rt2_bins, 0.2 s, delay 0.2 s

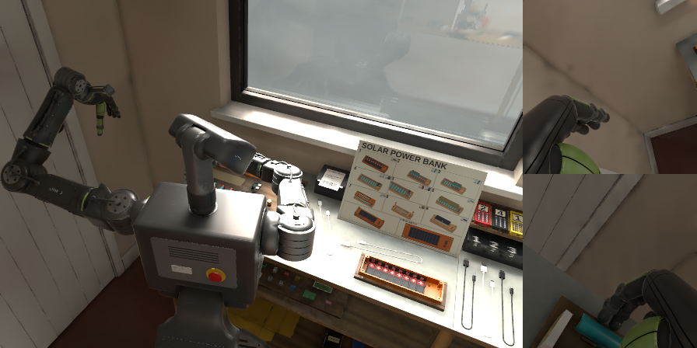R 523 212 27, 4 14 -99, 27 95 15, 22, tips 15 28 124, 24 65 125, 6 65 126, -10 40 66, -22 39 60. L 402 446 337, 0 0 -100, -100 0 0, 96, tips 15 12 123, 21 -106 124, 4 -106 125, -13 -107 122, -28 -104 102. Base. Camera -607 -230 1006, 78 12 -62, 17 -98 3

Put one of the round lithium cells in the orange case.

0 128 128 128 128 128 128 227 128 128 128 128 128 128 128 127 128 128 128 128 128 128 128 128 128 128 128 128 128 0 128 128 128 128 128 128 128 128 128 128 128 128 128 128 128 128 128 128
